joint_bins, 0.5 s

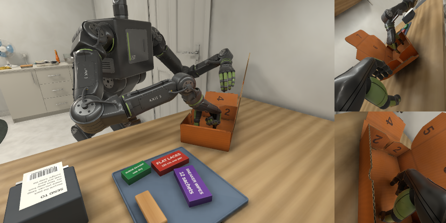R joints 35 39 -45 109 52 -66 -11, 466 -119 17, 11 -6 -99, 54 84 1, 48, tips 13 2 124, 14 86 125, 6 44 73, -10 41 65, -21 40 58. L joints 26 34 -6 97 88 -87 -62, 467 200 99, 18 -32 -93, -11 93 -34, 54, tips 15 -12 124, 21 -82 125, 4 -82 125, -12 -82 122, -28 -84 109. Torso joints 373. Base. Camera 610 -737 349, -42 83 -38, 90 44 -3

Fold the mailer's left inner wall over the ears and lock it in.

128 128 128 128 128 128 128 116 128 128 128 128 128 128 128 128 128 128 128 128 128 128 128 131 112 112 140 109 139 146 145 128 128 128 128 128 128 128 128 128 128 128 128 128 128 128 128 128 128 128
